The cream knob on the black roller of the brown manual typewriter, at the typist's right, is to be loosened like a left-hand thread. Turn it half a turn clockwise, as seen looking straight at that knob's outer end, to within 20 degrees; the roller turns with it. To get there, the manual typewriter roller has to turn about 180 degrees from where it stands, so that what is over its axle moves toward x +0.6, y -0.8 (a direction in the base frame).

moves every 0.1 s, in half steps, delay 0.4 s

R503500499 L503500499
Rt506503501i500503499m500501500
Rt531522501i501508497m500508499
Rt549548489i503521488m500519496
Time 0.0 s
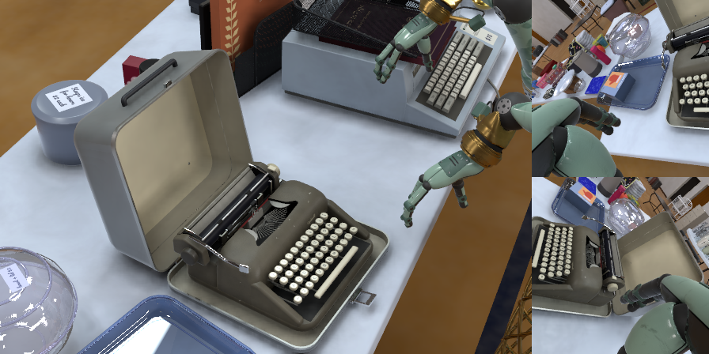C539 R562728605500600500406500467080t513490603i518589604m503590605e597668567 L561728509500600500594500533080t513510603i518411604m503411605e622672476

Rt543570472i504527481m500530487
Rt511576460i504523481m500529483
Rt488557467i502514486m500516489
Ri501505494m500508492
Rt489511494m500505495
Rt493504500i500502497
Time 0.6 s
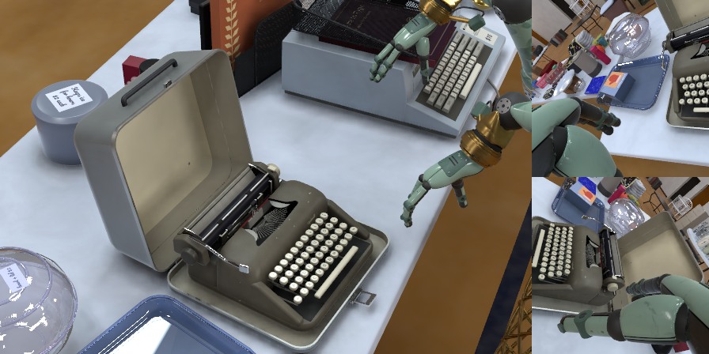C539 R562728605500600500406500467057t566543589i521612591m503614598e597668567 L561728509500600500594500533080t513510603i518411604m503411605e622672476

R497502492496506503500t496502499
R485508481490514506500
R472514471482522509500
R459518462477530511500 L504500497
R451524456471536513500
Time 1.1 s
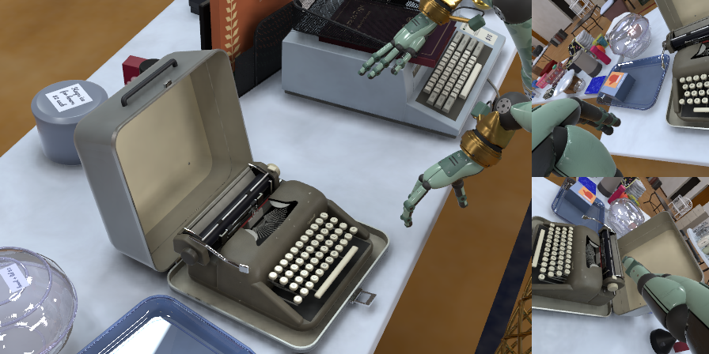C539 R562728605500600499405500468024t548586563i522618585m503629586e597668567 L561728509500600500594500533080t513510603i518411604m503411605e622672476

R447526454468540515500
R445528453467542517500
R444528455467544517500
R445528457467544517500e491512487
R446530460466542519500e496502503
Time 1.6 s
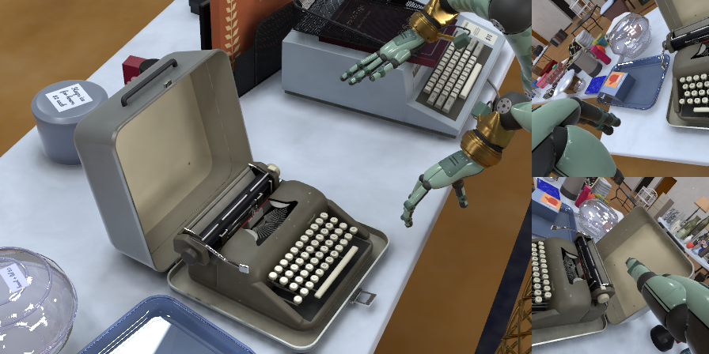C539 R549734594486597478401486499023t547587562i522618585m503629585e593672561 L561728509500600500594500533080t513510603i518411604m503411605e622672476

R449530464466542519500e491504509
R448530465467544517500e481514502
R448530465467544517500e473524491
R450534466467544517500e470534485
R452536467467542517500e469538487
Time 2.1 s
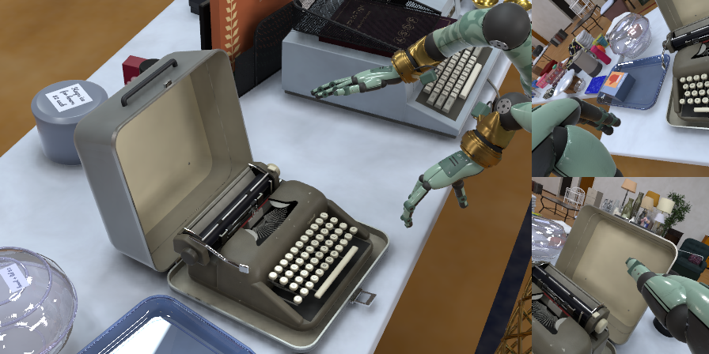C539 R533742582460583460413479543023t547587562i522618584m503629585e591675559 L561728509500600500594500533080t513510603i518411604m503411605e622672476

R455538469465542516500e467542490
R460536473468542515500e468544489
R464534478471538514500e472542489
R473530482477530511500e478542485
R482522487482522509500e484536488
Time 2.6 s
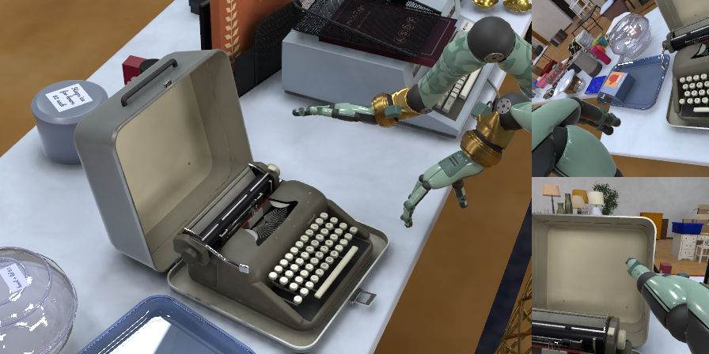C539 R519750574435564458437486577023t547587562i522618584m503629585e584683556 L561728509500600500594500533080t513510603i518411604m503411605e622672476

R489512490490514506500e488522496
R498504495496506503500
hold
hold
hold
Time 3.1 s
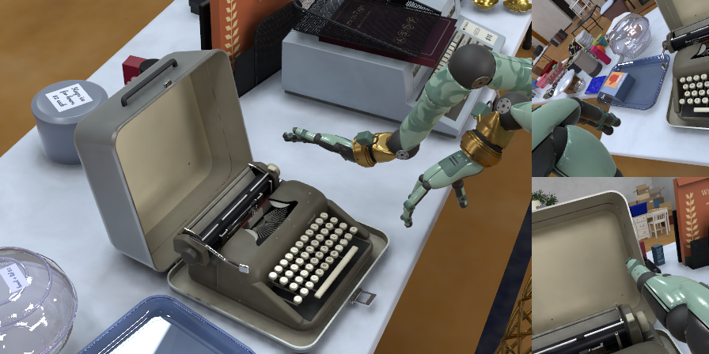C539 R510758569419548467463501593023t547587562i522618584m503629585e579691553 L561728509500600500594500533080t513510603i518411604m503411605e622672476

hold
hold
R504498500
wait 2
R502498501
R490500502496502504500
R479504503491504509500
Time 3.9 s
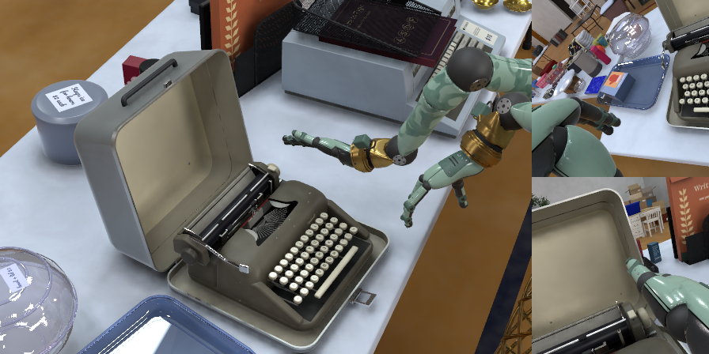C539 R510758569418547468464501593024t547587562i522619584m503629585e579691553 L561728509500600500594500533080t513510603i518411604m503411605e622672476

R471510504487506513500i500501499
R467514504480508517500
R471518504480508519500
R480520504481508520500i500501499
R490518502482506518500i500501499
R496518498485506513500
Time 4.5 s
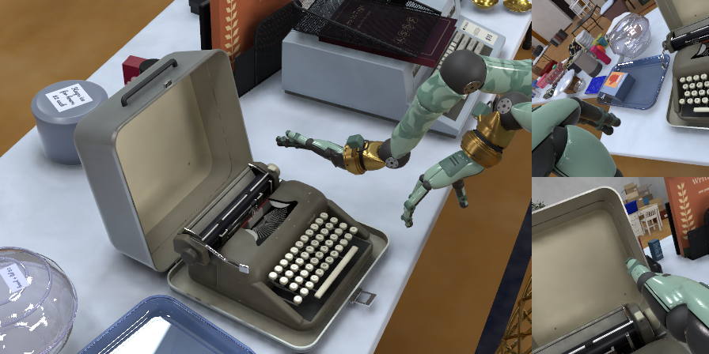C539 R504759569414538467467507594024t547587562i522619583m503629585e575697556 L561728509500600500594500533080t513510603i518411604m503411605e622672476

R502520496492504507500i500501499
R505522498
R505522498
R505518498
R500512500
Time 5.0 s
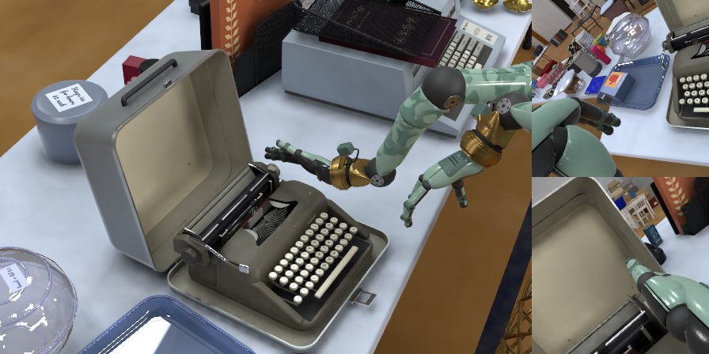C539 R499765570407519468471518594024t547587562i522621582m503629585e571706558 L561728509500600500594500533080t513510603i518411604m503411605e622672476

R493508505m497499501
R488508510m493499501
R483508512m492499501
R482508514
R484508514m490499501
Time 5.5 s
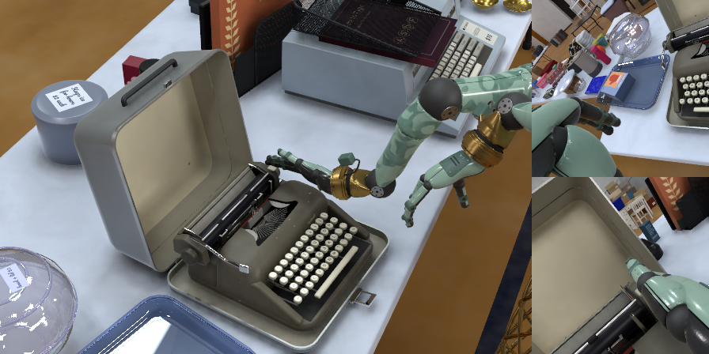C539 R499768570407519468471516594025t547587562i522621581m509629585e570710559 L562727508500600500594500533080t513510603i518411604m503411605e622672476

R485508513
R485508513m492499501
R485508513m491499502
R486510511m491498502
R488510510m491498502
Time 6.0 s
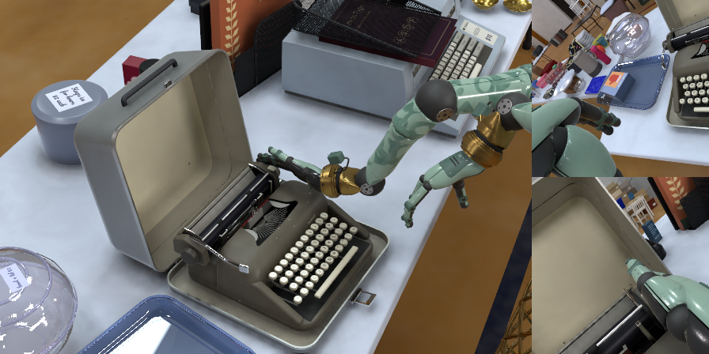C539 R494769573407519468471516594024t547587562i522621581m507629585e569713562 L562728508500600500594500533080t513510603i518411604m503411605e622672476

R490508506m492499501
R494502504m493500500
R497492501
R498476499m496497503
R504460496m497496503
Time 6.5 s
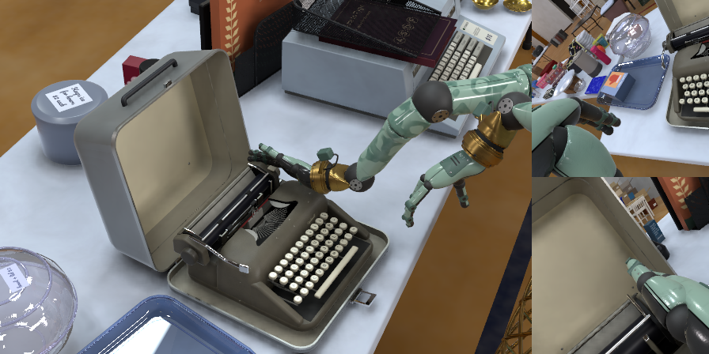C539 R490770576407520468471516594024t547587562i522621581m503628586e568716564 L562727509500600500594500533080t513510603i518411604m503411605e622672476

R519444494m504500500
R531434491m507502498e515442483
R543432490
R548438488
R544452488
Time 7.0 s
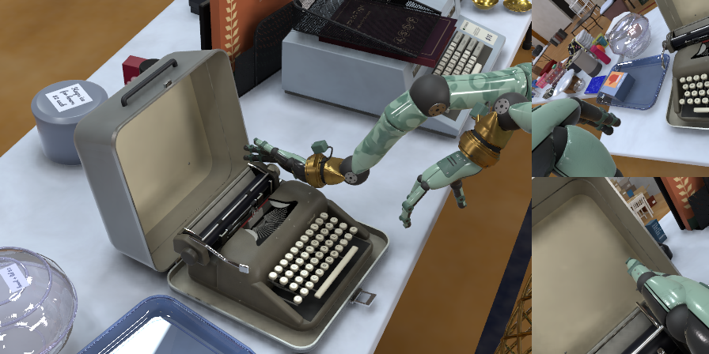C539 R490762576407520468471518594023t547587562i522621581m497626588e569707564 L561728509500600500594500533080t513510603i518411604m503411605e622672476

R534466490
R519482494
hold
hold
hold
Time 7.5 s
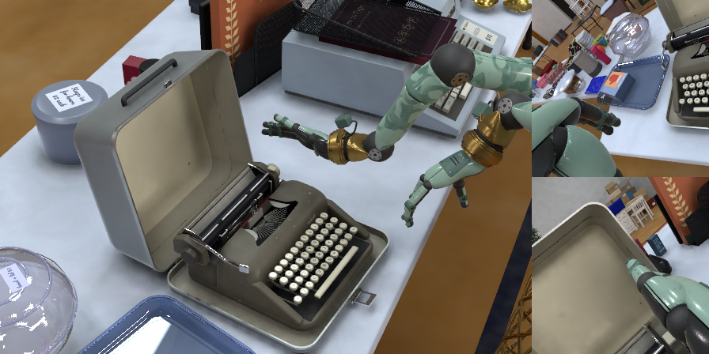C539 R500748574407519468471518594024t547587562i522621581m503629586e576691560 L562727509500600500594500533080t513510603i518411604m503411605e622672476

hold
hold
hold
hold
hold
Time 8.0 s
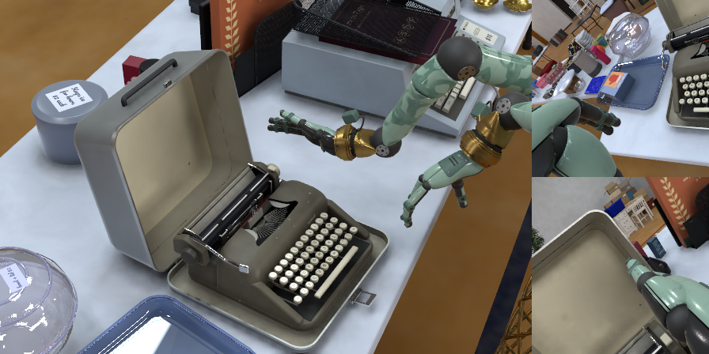C539 R501747573407519468471518594024t547587562i522621581m503629586e576691560 L561728509500600500594500533080t513510603i518411604m503411605e622672476

hold
hold
hold
hold
hold
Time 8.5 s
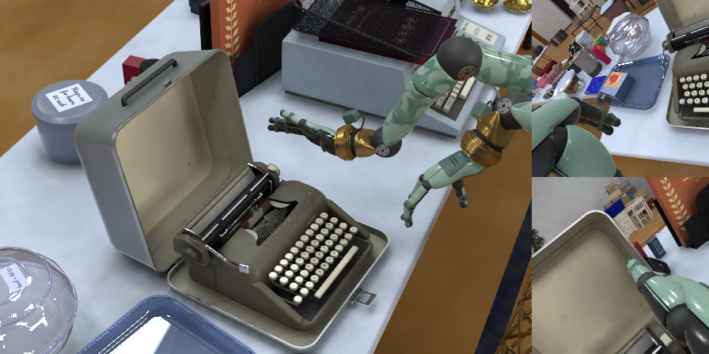C539 R501747573407519468471518594024t547587562i522621581m503629586e576691560 L561728509500600500594500533080t513510603i518411604m503411605e622672476

hold
hold
hold
hold
hold
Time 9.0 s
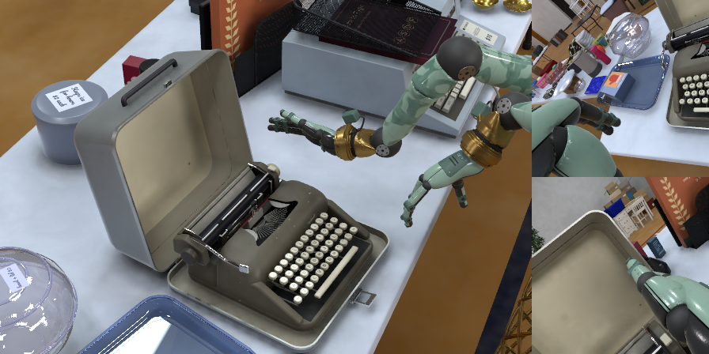C539 R501747573407519468471518594024t547587562i522621581m503629586e576691560 L561728509500600500594500533080t513510603i518411604m503411605e622672476

done
